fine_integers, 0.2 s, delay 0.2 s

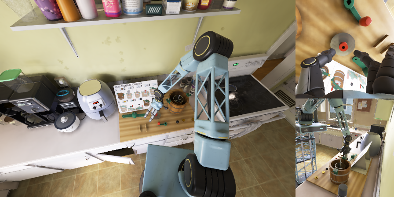R 569 205 87, -8 6 -99, -82 56 10, 56, tips 0 -41 176, 30 125 157, 0 38 178, -30 125 157. Camera 15 213 1027, 60 8 -80, 13 -99 0
56864,20517,8718,14383,-27397,-1469,5555,0,-4056,17587,3034,12486,15689,0,3829,17826,-3034,12457,15677

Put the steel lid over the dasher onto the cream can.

56855,20455,7866,14396,-27443,-1430,5561,0,-4063,17579,3034,12481,15695,0,3811,17835,-3034,12416,15717
